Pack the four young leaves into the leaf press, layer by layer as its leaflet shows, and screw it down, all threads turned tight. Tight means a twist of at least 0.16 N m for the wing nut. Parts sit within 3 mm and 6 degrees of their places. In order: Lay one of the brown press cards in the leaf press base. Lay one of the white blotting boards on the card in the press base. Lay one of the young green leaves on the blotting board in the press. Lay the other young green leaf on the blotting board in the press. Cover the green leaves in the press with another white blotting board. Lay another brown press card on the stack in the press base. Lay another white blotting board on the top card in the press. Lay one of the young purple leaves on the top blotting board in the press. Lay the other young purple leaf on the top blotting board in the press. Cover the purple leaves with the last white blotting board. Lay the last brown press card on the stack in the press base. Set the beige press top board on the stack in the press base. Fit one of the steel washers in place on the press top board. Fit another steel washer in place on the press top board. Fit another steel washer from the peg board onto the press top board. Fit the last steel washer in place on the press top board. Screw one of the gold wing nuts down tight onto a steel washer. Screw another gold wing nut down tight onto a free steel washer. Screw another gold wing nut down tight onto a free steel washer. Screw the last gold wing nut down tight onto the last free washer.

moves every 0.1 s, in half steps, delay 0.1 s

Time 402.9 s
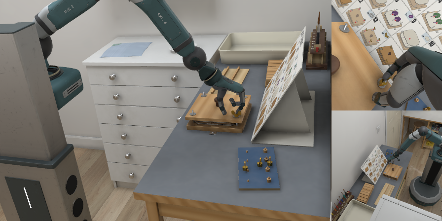C525 R538654563500600500600500498021t515518624i515565624m507544574e457531561

R494460452500510500500t500512501i499506502
R493486412500518500500t500512500i499507502
R499506390500520500500t500502500i500499501
R504512386500520500500t501504499i502490499m500500498
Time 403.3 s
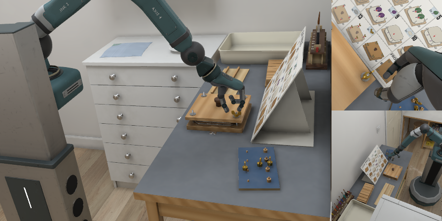C525 R537648554500600501600500492013t515528625i515567625m507544574e454527557

R508516386500520500500t500503500i500496500m500500501
R510520386500520500500t500502500i500501500m500500501
R512522384500520500500t500505499i500498499m499500500
R512520386500520500500t500501500i500499500m499500500
